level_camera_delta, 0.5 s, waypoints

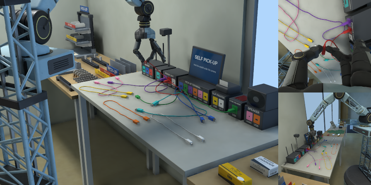R 18 517 2038, 0 100 -6, 100 0 5, 7, tips 0 -18 175, 30 103 173, 0 13 177, -30 97 176. Base. Camera 705, -1 33 94, 100 4 0

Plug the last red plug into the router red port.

R466514569501399500493t500516493i500505496m500477489r500500500 B500500500
